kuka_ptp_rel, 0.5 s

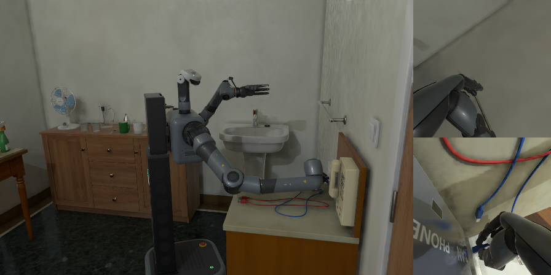R joints 18 53 4 65 -77 75 -25, 647 -410 63, 91 41 -11, -34 56 -76, 0, tips 11 40 121, 24 57 124, 6 45 63, -14 43 56. L joints 39 62 6 129 -135 60 -49, 541 121 447, 58 -81 10, -81 -58 5, 96, tips 17 13 122, 29 -106 123, 6 -107 125, -18 -107 121. Torso joints 530. Base. Camera -220 -1671 661, 22 94 -26, 97 -23 -3

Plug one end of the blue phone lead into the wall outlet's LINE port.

R: PTP_REL {A1 -7.91, A2 1.29, A3 1.87, A4 11.33, A5 -5.43, A6 -9.64, A7 -3.53}
L: PTP_REL {A1 -0.03, A2 0.05, A3 0.18, A4 0.18, A5 0.07, A6 0.12, A7 0.06}
SET_base({forward 0.2, left 0.0, turn_left 0.07})
